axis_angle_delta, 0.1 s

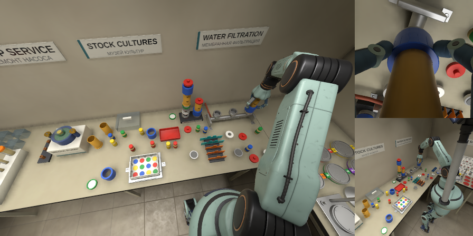R 517 -355 140, 1 0 -100, -98 19 -1, 54, tips 0 -35 147, 30 16 146, -32 16 146. Base. Head -9 54. Camera 43 198 770, 57 -9 -81, -15 -99 0

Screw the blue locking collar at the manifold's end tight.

position: -0.2 0.2 0.1; rotation: 0.00 0.00 -1.00 13.0; gripper: 3.9; thumb: 0.0 0.4 -0.1; index: -0.4 -0.1 -0.1; middle: 0.4 -0.3 -0.1
base: 0.0 0.0 0.0
